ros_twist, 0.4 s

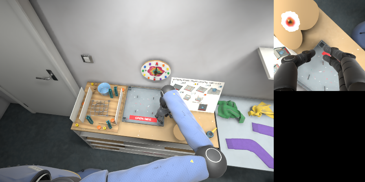R 633 -649 149, 0 -10 -100, -59 80 -8, 24, tips 0 -24 176, 15 22 178, -15 23 178. Base. Camera 131 -499 1312, 52 6 -85, 11 -99 0

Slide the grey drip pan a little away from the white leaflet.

twist: {linear: {x: 0.064, y: 0.256, z: 0.024}, angular: {x: 0.16, y: -0.06, z: -1.19}}
gripper: {position: 0.024}
thumb: {thumb_x: 0.000, thumb_y: 0.000, thumb_z: 0.000}
index: {index_x: 0.000, index_y: 0.000, index_z: 0.000}
middle: {middle_x: 0.000, middle_y: 0.000, middle_z: 0.000}
cmd_vel: {linear: {x: 0.000, y: 0.000}, angular: {z: 0.000}}
